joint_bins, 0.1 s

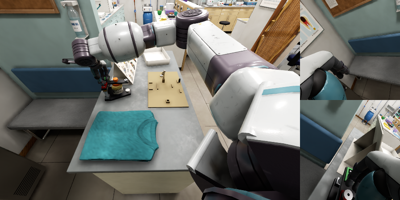R joints 119 48 -105 102 56 -89 105, 785 -288 148, 0 0 -100, 67 -75 0, 34, tips 22 31 153, 33 86 154, 9 85 154. L joints 106 39 -45 106 61 -110 49, 721 176 467, 1 0 -100, -100 0 -1, 119, tips 22 14 152, 30 -130 154, 6 -130 154. Torso joints 486. Base. Head -47 45. Camera 168 -58 572, 48 -51 -71, -73 -68 0

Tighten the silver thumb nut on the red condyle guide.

131 137 125 132 128 154 94 72 128 128 128 129 127 129 128 128 128 128 128 128 128 128 128 128 255 128 128 128 128 128 128 128 128 128 128 128 128 128 128 128
